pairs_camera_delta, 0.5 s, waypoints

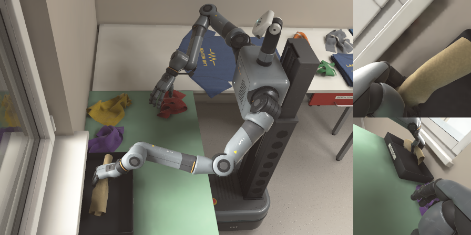R -66 -87 1765, -15 77 62, -58 44 -68, 96, tips 17 -13 122, 29 106 123, 6 107 124, -18 107 121. L -312 277 1465, -27 76 59, 95 13 27, 0, tips 17 -39 121, 24 -54 123, 6 -54 124, -14 -60 120. Base. Camera 2133, 8 -69 -72

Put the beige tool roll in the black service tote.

R: position x=+0 y=+0 z=+0 thumb thumb_x=+0 thumb_y=+0 thumb_z=+1 index index_x=+0 index_y=+0 index_z=+0 middle middle_x=+0 middle_y=+0 middle_z=+0 ring ring_x=+0 ring_y=+0 ring_z=+0 | L: position x=-7 y=+17 z=+14 rotation rx=-1.9 ry=-0.6 rz=-2.0 thumb thumb_x=+1 thumb_y=-9 thumb_z=-3 index index_x=+0 index_y=+6 index_z=-2 middle middle_x=+0 middle_y=+2 middle_z=-1 ring ring_x=+0 ring_y=+1 ring_z=+0 | base forward=+0 left=+0 turn_left=+0.0
